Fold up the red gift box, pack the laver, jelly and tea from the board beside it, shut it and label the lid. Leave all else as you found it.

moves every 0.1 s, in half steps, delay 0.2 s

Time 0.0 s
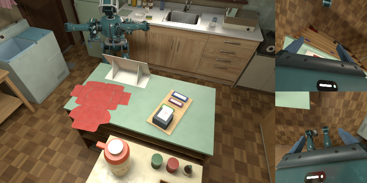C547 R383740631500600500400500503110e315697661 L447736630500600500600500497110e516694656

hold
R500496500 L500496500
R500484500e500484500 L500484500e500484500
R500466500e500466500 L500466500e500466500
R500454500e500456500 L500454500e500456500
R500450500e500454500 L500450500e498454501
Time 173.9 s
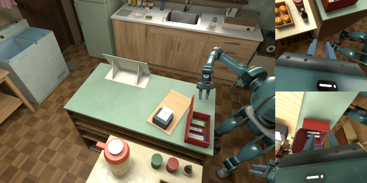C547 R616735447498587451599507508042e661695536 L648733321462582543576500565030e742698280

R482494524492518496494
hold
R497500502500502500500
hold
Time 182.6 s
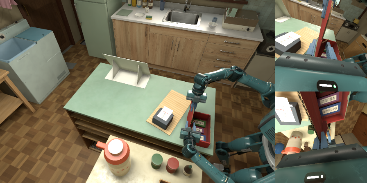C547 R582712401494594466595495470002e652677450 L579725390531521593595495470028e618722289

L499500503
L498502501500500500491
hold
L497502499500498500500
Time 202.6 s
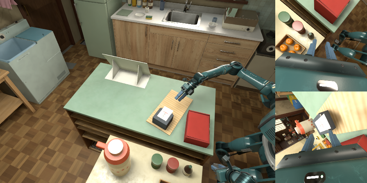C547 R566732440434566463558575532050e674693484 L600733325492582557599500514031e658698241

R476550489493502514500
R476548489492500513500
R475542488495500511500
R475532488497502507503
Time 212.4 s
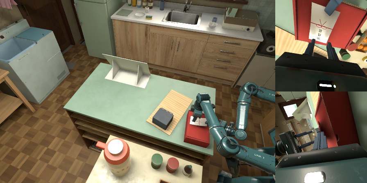C547 R614749402430534563525594477000e675693430 L595744409500600500471500404040e605696335

L502534499
L500524500
L498512501
L498512501
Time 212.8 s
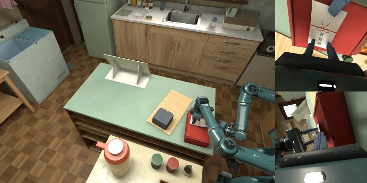C547 R614750402430534563525594477000e675693428 L595753410500600500471500404040e605700336

hold
hold
hold
R499500498500500500514
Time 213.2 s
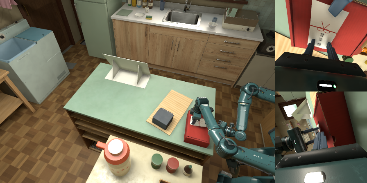C547 R614750402430534563525594478000e674693428 L595753410500600500471499404040e605700336

hold
hold
hold
hold
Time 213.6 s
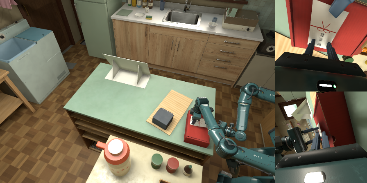C547 R614750401430534563525594478013e674693428 L595754410500600500471500404040e605700336

R503498498e498488494
R508496494e497480488
R516492487e497478488
R522488483e497482488
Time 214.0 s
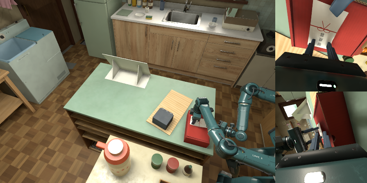C547 R615750401430534563525594478014e674692428 L595754410500600501471501404039e605701335

R528478477e497486488
R533466474499502498507e498468482
R537458483e503442479
R540454500500500500517e512436492 L499508498
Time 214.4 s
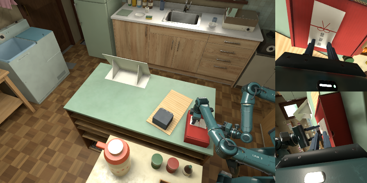C547 R620746396430534563525594477015e673688425 L595754410500600501471501404039e605701335

R543456529500500500500e525432512 L500496500
R544460552500502500523e535430527 L503482498
R546462563e544426531 L528480491
R548462562500502500524e550432532 L549490484
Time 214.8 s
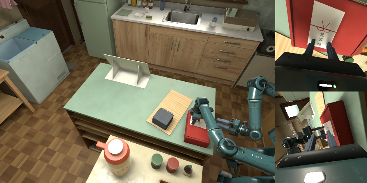C547 R629736398430534562525594477041e676675424 L595753410500600500471500404040e605701335

R544464560 L546504486
R540468553499502498523 L526510492
R530476542 L511520498
R519484526500500500512 L502522499500500500500
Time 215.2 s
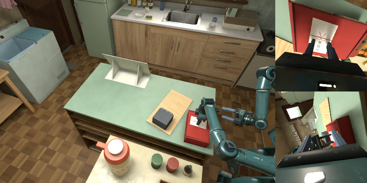C547 R639728411430534562525594477073e687661432 L604752407500600500471500404040e604700333

R508494512 L500516500
L499508498
R498502501 L499494498
L503480498
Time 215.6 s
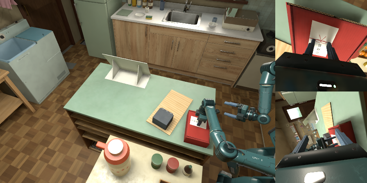C547 R643725416430534562525594477090e694657438 L605754407500600501471500404040e604701332

L528480491
L551492486
L544504487
L524510493
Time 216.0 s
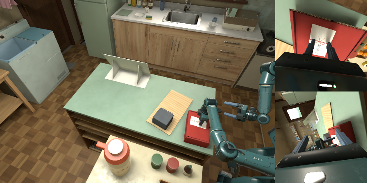C547 R643725416430534562525594477090e694657438 L609751406500600500471500404040e604700331

L509518496
R500500500 L503522498
L500516500
hold
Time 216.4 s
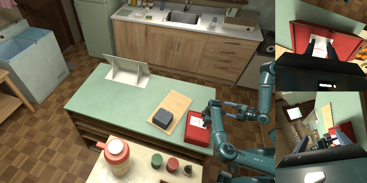C547 R643725416430534562525594477090e694657438 L613754404500600500471500404040e603701330

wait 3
R498500501
R497500502
hold
hold
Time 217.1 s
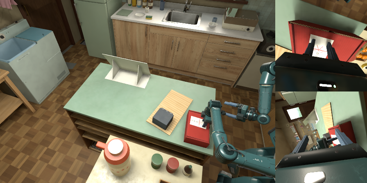C547 R643725416430534562525594477090e694657438 L613754404500600500471500404040e603702330

hold
L500498500
L500484500
L498462501
R500500500 L497444502500500500506
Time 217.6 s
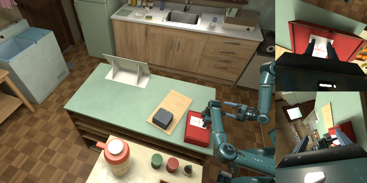C547 R642725416430534563525594477090e694657438 L613754404500600500471500404040e603702330

L492432503
L489428505500500500519
L488428503
L488428503500500500520
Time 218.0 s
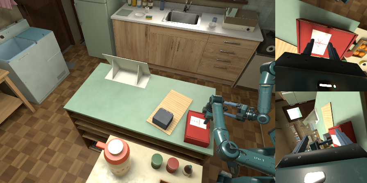C547 R642725416430534563525594477090e694657438 L612741405500600500471500404050e603696330

L489432505
L489440505500500500517e508460509
L492458503e507464503
L496474501500500500507
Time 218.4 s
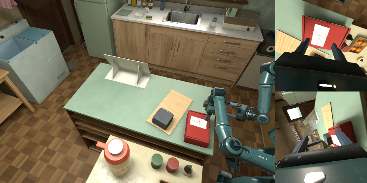C547 R642725416430534563525594477090e694657438 L610726406500600500471500404079e604689332

L497490499
L498496501
hold
hold
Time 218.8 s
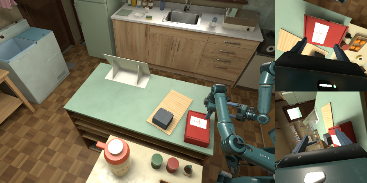C547 R642725416430534563525594477090e694657438 L609721406500600500471500404090e605683333

hold
hold
hold
hold
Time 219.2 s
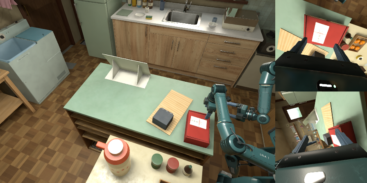C547 R642725416430534562525594477090e694657438 L609721406500600500471500404090e605683333

hold
hold
hold
hold
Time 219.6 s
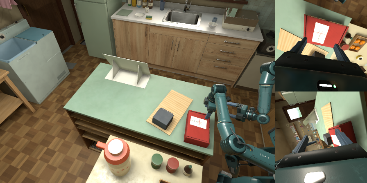C547 R642725416430534562525594477090e694657438 L609721406500600500471500404090e605683333

done
